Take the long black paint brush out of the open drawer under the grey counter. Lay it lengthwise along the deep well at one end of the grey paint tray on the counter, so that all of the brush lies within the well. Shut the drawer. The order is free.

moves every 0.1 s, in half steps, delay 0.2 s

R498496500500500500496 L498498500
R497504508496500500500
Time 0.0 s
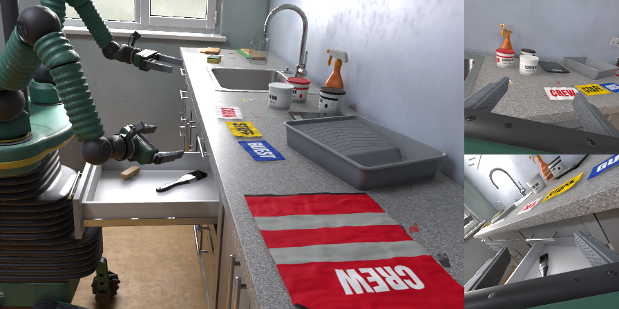C522 R460614554553519583573540444110e389533514 L454582671597512477476505403110e351513654

R496516523490498503488
R495532545483498506500
R495548565475496509490
R493560581469496509500
R491566587465496510491
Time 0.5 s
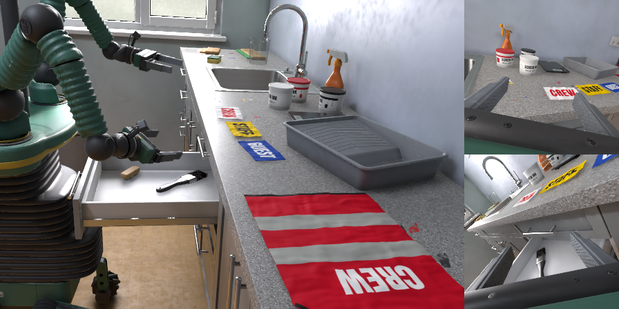C522 R459620560551527581572537442090e390532516 L454582671597512477476505403110e351513654

R489570588463496512500
R489568588463494512490
R491568587463494512500
R491568585463496512490 L498496500
R491568583463496512500
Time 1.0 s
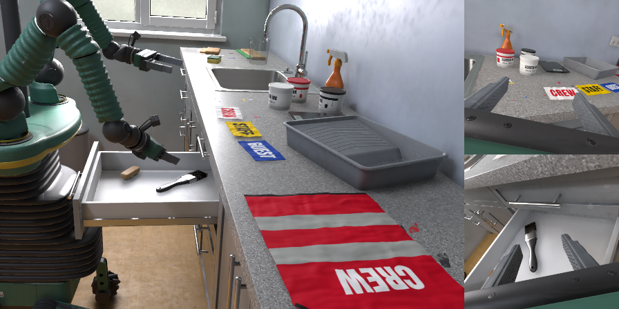C522 R458638583543556571572525436068e393529530 L454582671597512477476505403110e351513654

R491568583465496512492
R493570583465496510500
R496574579465496510500
R500574572467496510500
R503572566471496509500
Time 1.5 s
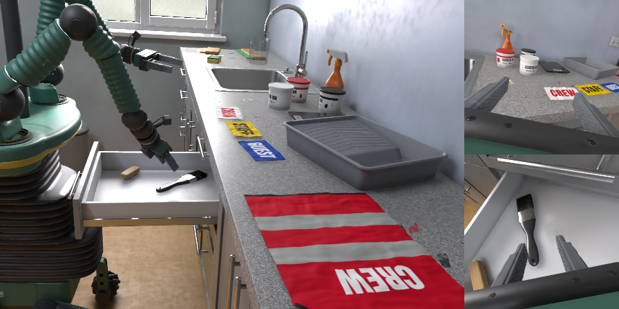C522 R456657605533579551574512433050e401533548 L454582671597512477476505403110e351513654

R504566556475498507500
R507560544478498504500
R506546534484498504500
R504530522490498503500
R503514510494500501500
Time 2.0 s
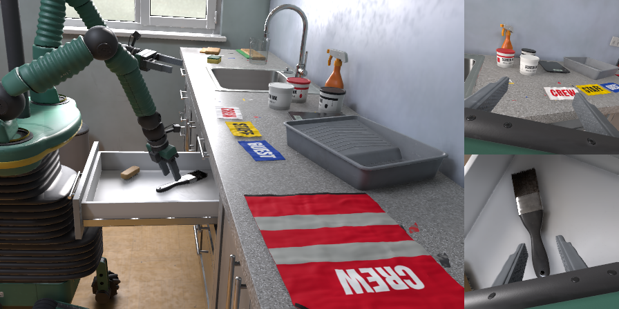C522 R457676621526591531575502434050e410548563 L454582672597512477476505403110e351513654

hold
R500496500
hold
hold
hold
hold
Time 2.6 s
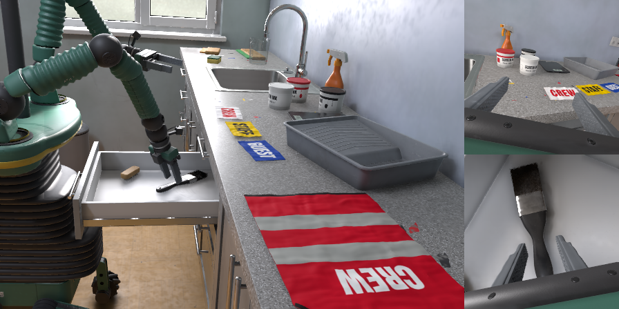C522 R458679623525593528575500434050e413553565 L454582672597512477476505403110e351513654

R498496498
R498494496
hold
R500496498
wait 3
R498500500
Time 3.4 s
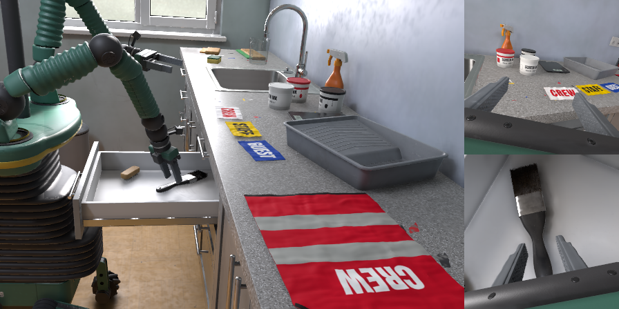C522 R458679623525593528575500434050e413553565 L454582672597512477476505403110e351513654

R498504502
R498506502502502500500
R500506502
R500506502
R498506502
R498506502
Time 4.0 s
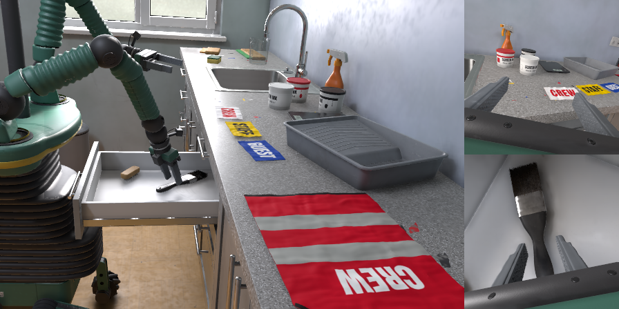C522 R458680624525593528575500434050e413554567 L454582672597512477476505403110e351513654

R498506504500502500500
R500506502
R500506502
R500506502
R498506502
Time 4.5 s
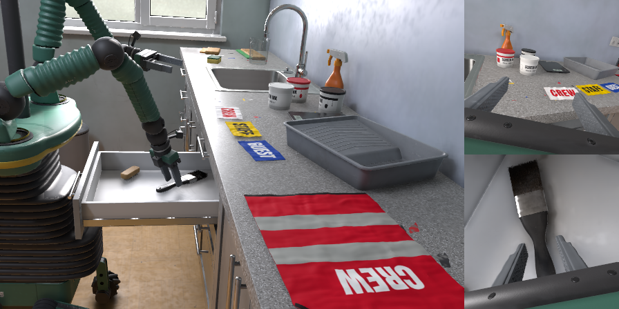C522 R458683625525593528574500433050e413556569 L454582672597512477476505403110e351513654

R498506500
R498506500
R498508498
R500508498
R500508498
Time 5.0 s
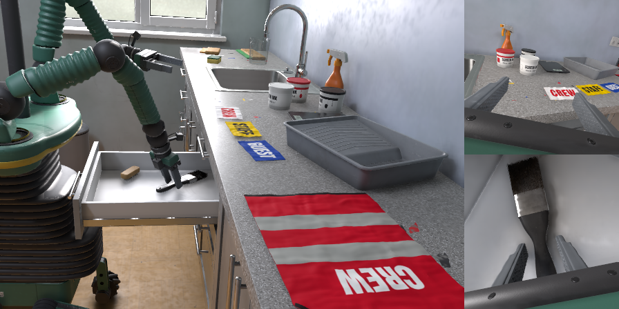C522 R458685625525593528574500433050e414557570 L454582672597512477476505403110e351513654

R498508500
R498498498
hold
hold
hold
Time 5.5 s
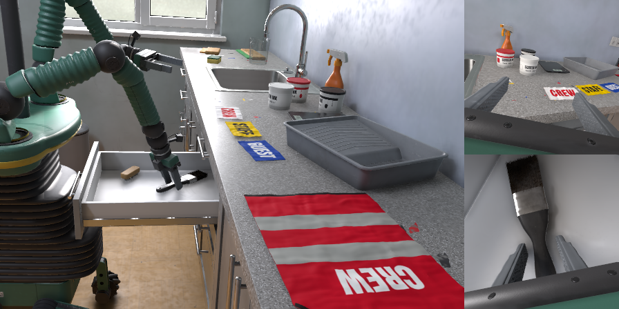C522 R458686625525593528574500433050e414558571 L454582672597512477476505403110e351513654

hold
hold
R498498500500500500460
R498496500500500500460
R498496500502500500460
R500498498502500500465
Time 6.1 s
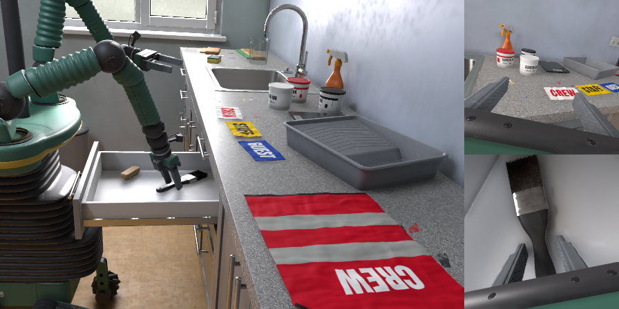C522 R458686625525593528574500433049e414558571 L454582672597512477476505403110e351513654

hold
hold
hold
hold
R492484497
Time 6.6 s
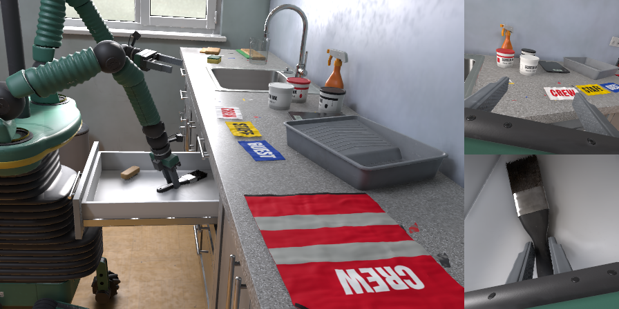C522 R458686625525593528574501433026e414558571 L454582672597512477476505403110e351513654

R481470496
R469452495
R457442495
R443430490498504500500
R432422487500506500500
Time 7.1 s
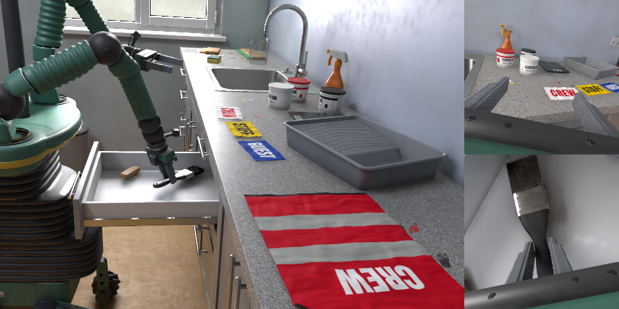C522 R454679624525592529574501433026e411552571 L454582672597512477476505403110e351513654

R431416475500506500500
R438412462500506500500 L496498498500500500495
R456412446 L488508499502504502500
R476414430498504500500 L478524504502506504487
R491416420 L463544514503512508500
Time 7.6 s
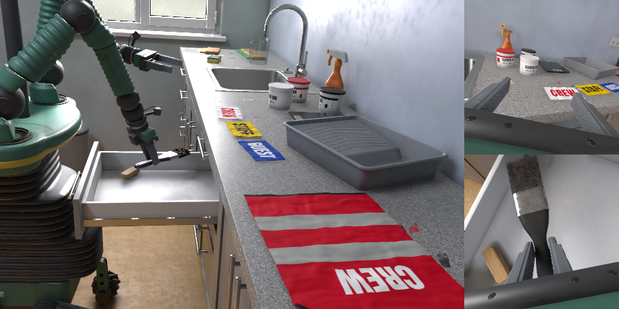C522 R438658619527592527571500429026e394531569 L453582672596512477476505403105e351513654

R497416418500502502500 L446558524505516510487
R499416420500502502500 L433566527505518512500
R500418422500504502500 L424566524505518512489
R500420424 L417562517505518510500
R500420424500502500500 L414556509505516510489
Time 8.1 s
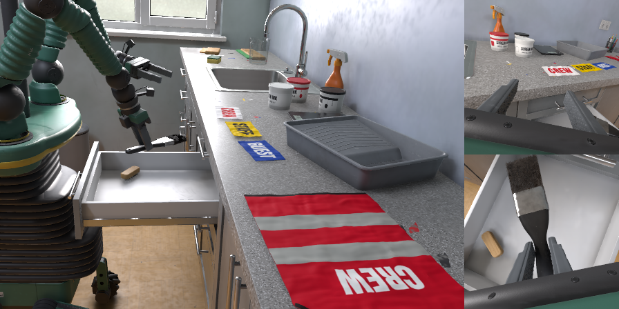C522 R436637599528593526569500427026e382520541 L441596677592521466464506407073e357515663

R500420424502502500500 L412554502503516510500
R500420422502504500500e444512408 L409554498503516510490
R505420417502508500500e460532388 L407554494505516510500
R513420412500510500500e468546387 L404554488505516510490
R518420408500516498500e466544411 L402554482505516510500
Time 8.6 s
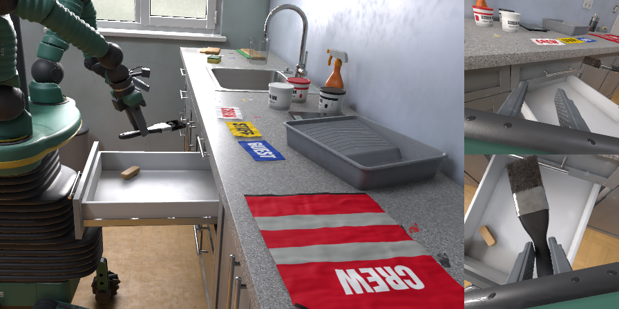C522 R436617579529592525567500425026e364518521 L418612679584529454451506413048e360521676

R524424405500520498500e462530444 L401554480505516510490
R528428404500524498500 L401554479505516510500
R532432404500528498500 L403554476503516510490
R538436403500532498500 L404554470503516510500
R542440401500536498500e485492508 L404556466505518510491
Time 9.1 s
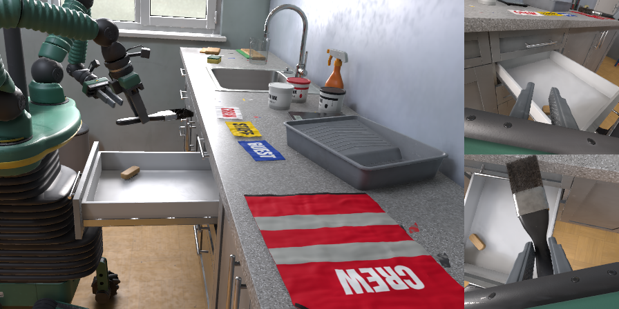C522 R442599556533592521553500415026e354526501 L393626675575537445440505421021e359527688

R546440401500538498500e490488515 L407558462505518510500
R546440401500538496500e498488518 L413562459505518512493
R543442399500538496500e506490517 L429568457505516512500
R543442399500538496500e512490517 L447576455505514510500
R544442401500538496500e522492516 L469578453505514508500
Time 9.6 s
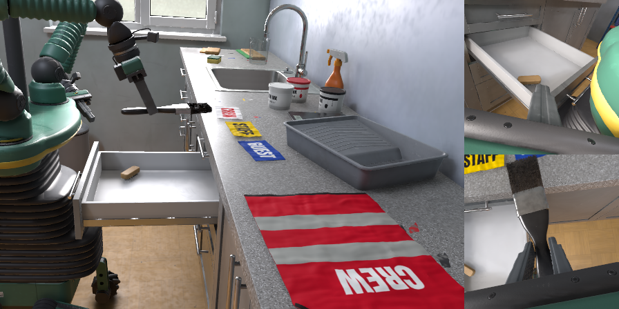C522 R453585531539592510524500403026e351525503 L370642666564544437429503430000e356538702

R542442403500536496500e530494513 L487578453503512508500
R537450414500532496500e531498511 L502572460503508506500
R530458426500526496500e529500507 L507562467503506506500
R520468446500520496500 L507546475
R512476464500514498500 L504530483502502502500
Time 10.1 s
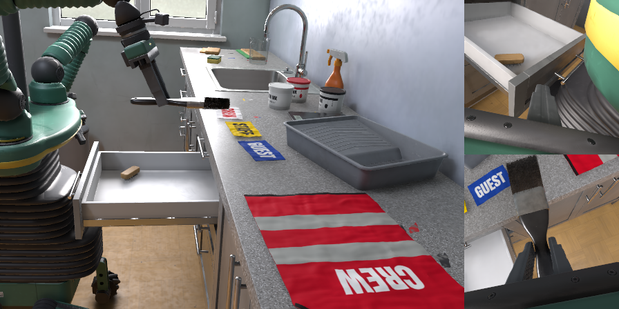C522 R463572507541591498494500400026e358524506 L365662654556548432423500437000e356556714

R506486481 L501516492
R501492492
hold
hold
hold
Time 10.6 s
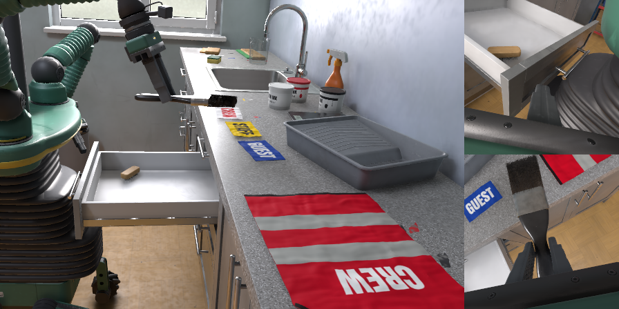C522 R466568501542591494486500401026e362524506 L366668651554550432422500438000e356563717

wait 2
L498496500
R496498500
L498496500
R496496500
hold
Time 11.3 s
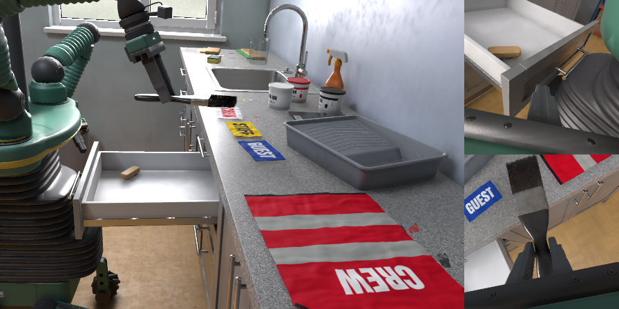C522 R466569501542591494486500401026e362524506 L366668651554550432422500438000e356563717

R498496500
L500498500
L512498501
L523498504
L531498505502502500500
L535500506502500500500
L539500506500498500500
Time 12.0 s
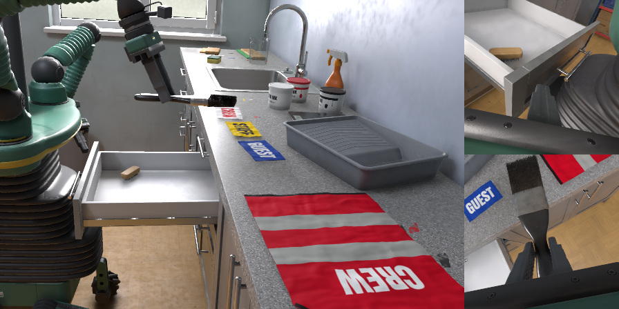C522 R466568501542591494486500401026e361524506 L369668652554550432422500438000e358562716

L549500507500492500500
L569498509500486500500
L586498511500482500500
L594498514500480500500
L596498514500480500500
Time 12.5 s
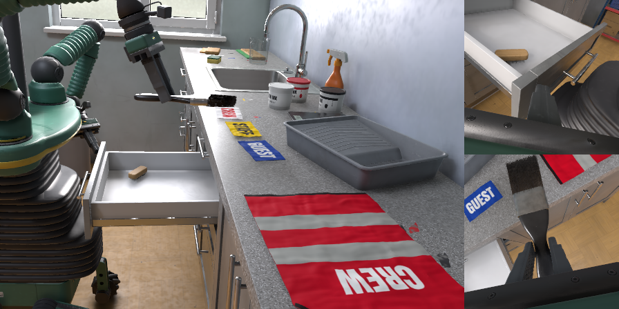C522 R466568501542591494486500401026e361524506 L381668654557550435424500434000e363560714

L596496514500478500500
L596496514500478498500
L596496516502478498500e531498485
L596498516502478500500
L596498516500478500500
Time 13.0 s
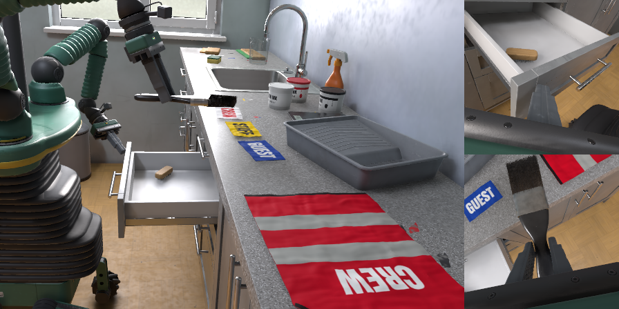C522 R466568501542591494486500401026e361524506 L407668657567550446437500422000e369558710

L596496516500478498500
L594496516500478498500
L594498516500478500500
L596498518500478500500
L594498518502480500500
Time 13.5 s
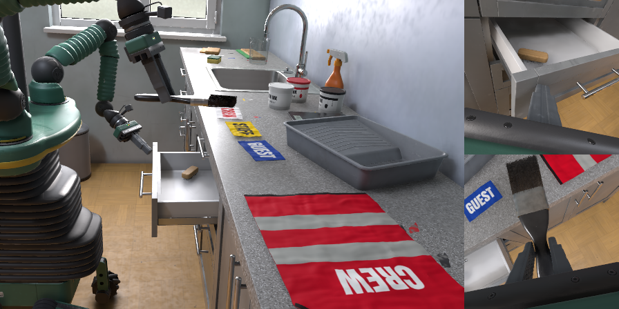C522 R466568501542591494486500401026e361524506 L432668660577550460453500412000e378558706

L592498516500480500500
L588496515500480500500
L576496512500484498500
L561496509500490498500
L547496507500494500500
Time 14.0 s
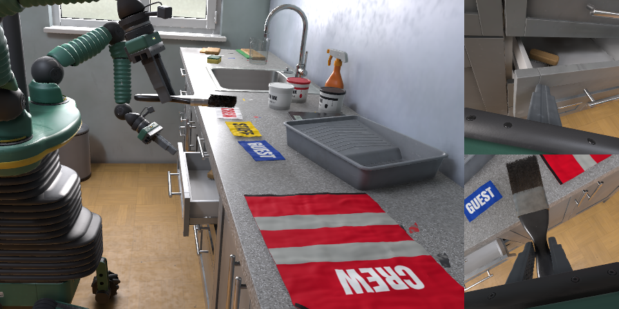C522 R466568501542591494486500401026e361524506 L457668664582551475471500404000e388558699

L541496508
L539496506
L539496506
L539498506
L537498506
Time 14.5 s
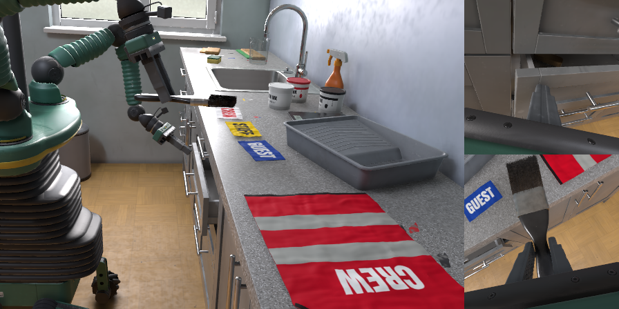C522 R466568501542591494486500401026e361524506 L471668666584551479476500403000e392559695

L531498505
L523496504
L513496505
hold
hold
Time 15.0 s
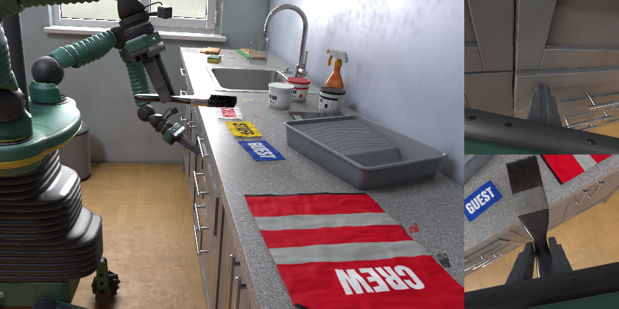C522 R466568501542591494486500401026e361524506 L480668667584550479475500403000e395561694

L494496501
L482494502502504504500
L466492504505508508500
L444490506508514515500e469460507
L426488508510520519500e457450511
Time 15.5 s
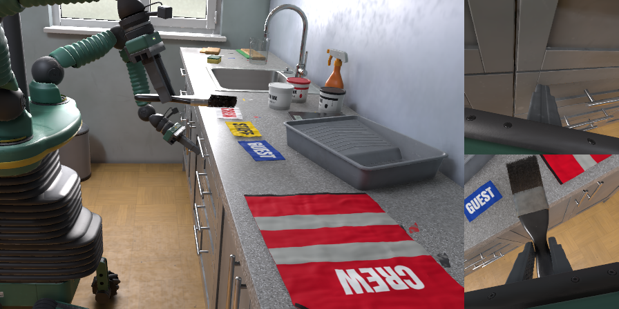C522 R466568501542591494486500401026e361524506 L479668668583551478475500403000e394560694

L416486507513524523500e449446510
L412484507513524525540e445448508
L410484508511524525540e442452506
L411486510511526525540
L411486510513526525540
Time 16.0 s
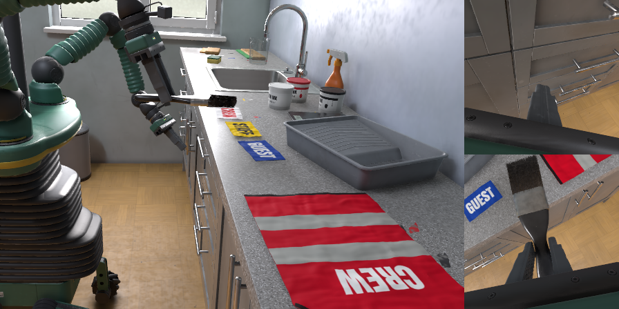C522 R466568501542591494486500401026e361524506 L461665670569567471459504409005e383548695

L411486512513524525540
L419488511511520523540
L430490508508518519540
L448492504507514513533
L464492502505510510500
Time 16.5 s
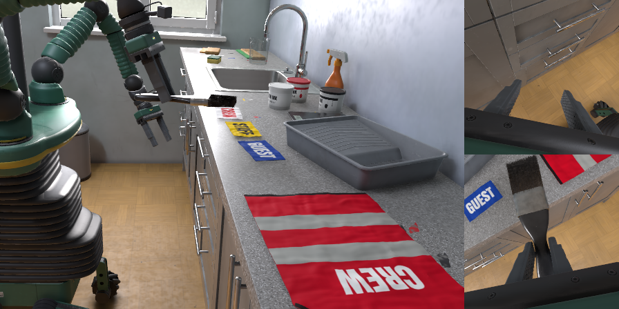C522 R466568501542591494486500401026e361524506 L439662673547582468440502420077e373535690

L480496502503506506500
hold
hold
hold
hold
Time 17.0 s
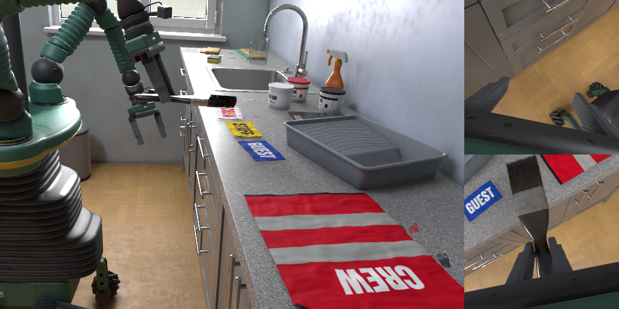C522 R466568501542591494486500401026e361524506 L431661674538587468434501425110e373531684

B501498501
B502493505
B505485511
B508477517
B511469522
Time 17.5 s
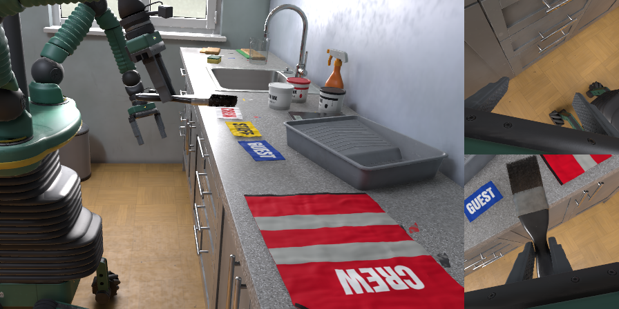C522 R467568502542591494487500401026e362524505 L431661674538586468435501424110e373531683

B514462528
B516455533
B518450536
B520446540
B522442543
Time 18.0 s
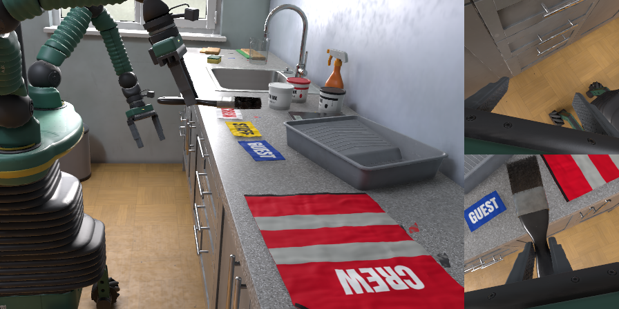C522 R483568497542591498496500400026e378524491 L431661665541586471442501419110e373531670

B524438546
B525436548
B525435549
B525434548
B525434548
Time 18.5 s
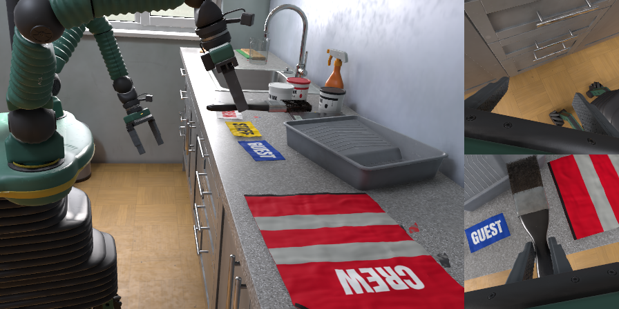C522 R512568493542591505512500401026e410524471 L434661651545586479456501410110e375531646

B524436547
B523439545
R496496500500502498500 B522442543
R496494502 L498498500498500500500 B520447540
B518452536
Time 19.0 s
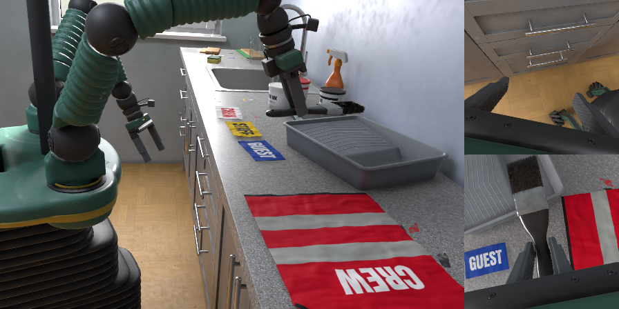C522 R545569494540591513530500405026e448524454 L439661635548587487473501404110e383531620

L496498502 B515457531
B513463526
B510471521
B508479516
B505487511
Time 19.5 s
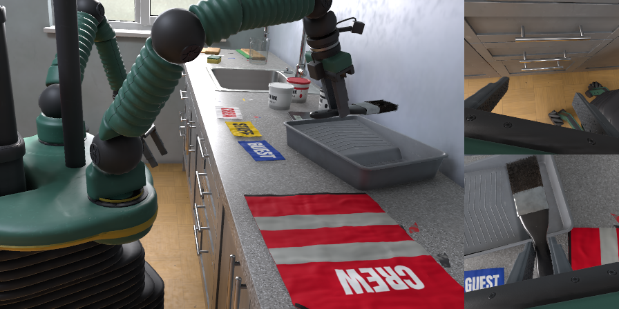C522 R568569498539591517541500409026e476524447 L445661624549587493486500401110e391531602

B502494505
hold
hold
hold
hold
